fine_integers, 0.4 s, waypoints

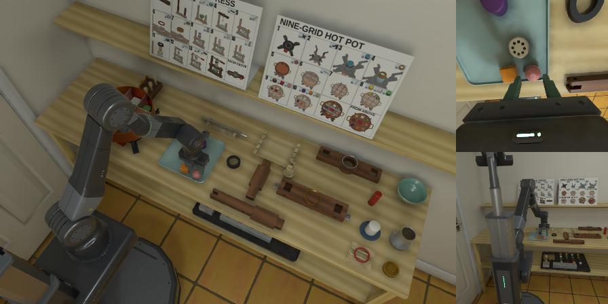R 492 -204 60, 0 0 -100, 0 -100 0, 45. Base. Camera -96 -641 1336, 48 24 -85, 44 -90 0
49186,-20409,6001,31403,-62,-26,4527,0,0,0

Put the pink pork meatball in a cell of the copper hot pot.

49286,-20564,2891,31409,75,-43,4027,-3,9,2
